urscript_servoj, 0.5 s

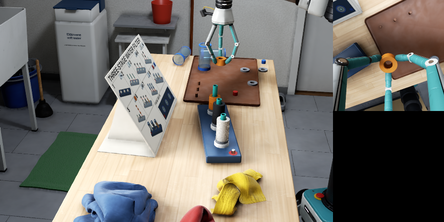R joints 106 51 -87 99 -82 100 31, 516 -199 990, -1 0 -100, -95 -31 1, 35, tips 0 -24 199, 20 12 199, -21 12 199. Torso joints 280. Base. Camera 1021 1438 1642, -16 -88 -46, -98 18 0
servoj([1.8461, 0.8853, -1.5143, 1.7295, -1.4287, 1.7540, 0.5403])
rq_move(204)
set_thumb([0.000, -0.024, 0.199])
set_index([0.020, 0.012, 0.199])
set_middle([-0.021, 0.012, 0.199])
set_torso([0.280])
set_base([0.000, 0.000, 0.0000])

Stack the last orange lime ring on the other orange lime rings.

servoj([1.8640, 0.5278, -1.5072, 1.4676, -1.4202, 1.7518, 0.6388])
rq_move(225)
set_thumb([0.000, -0.018, 0.198])
set_index([0.012, 0.006, 0.197])
set_middle([-0.012, 0.007, 0.196])
set_base([0.000, 0.000, 0.0001])
